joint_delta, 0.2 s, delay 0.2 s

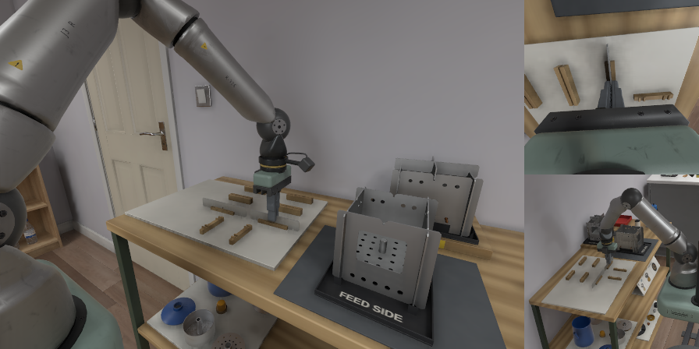R joints -21 36 -41 112 34 45 49, 507 -90 34, 0 1 -100, -100 -3 0, 1. Torso joints 507. Base. Camera 36 -361 304, 81 52 -29, 54 -84 -2

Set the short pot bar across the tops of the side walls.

R466463450485467556522499 B500500500
